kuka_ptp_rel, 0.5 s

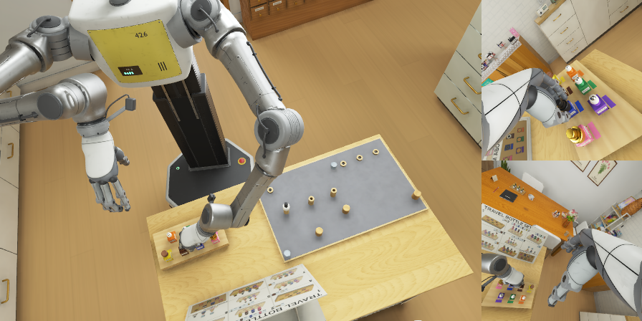R joints 99 42 -65 104 -109 94 -98, 561 12 548, 0 0 -100, 100 0 0, 104, tips 9 -10 133, 25 112 135, 7 113 135, -11 113 131. L joints 68 40 -115 79 -26 12 95, 571 76 83, -1 1 -100, -21 98 1, 26, tips 15 -30 134, 26 -73 136, 7 -72 135, -11 -47 60. Torso joints 879. Base. Camera 951 365 1253, -51 -9 -86, 5 99 -13

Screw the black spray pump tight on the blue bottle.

R: PTP_REL {A1 0.21, A2 -0.10, A3 0.08, A4 -0.23, A5 0.16, A6 0.13, A7 -0.12}
L: PTP_REL {A1 5.62, A2 -6.00, A3 -9.87, A4 20.11, A5 31.74, A6 -56.89, A7 28.87}
L: GRIP(27.6)
L: SET_thumb({thumb_x -0.3, thumb_y 1.0, thumb_z -0.2})
L: SET_index({index_x 0.0, index_y 1.1, index_z 0.0})
L: SET_middle({middle_x 0.0, middle_y -0.6, middle_z 0.0})
L: SET_ring({ring_x 0.0, ring_y 2.6, ring_z 10.3})
SET_torso({t1 -2.1})
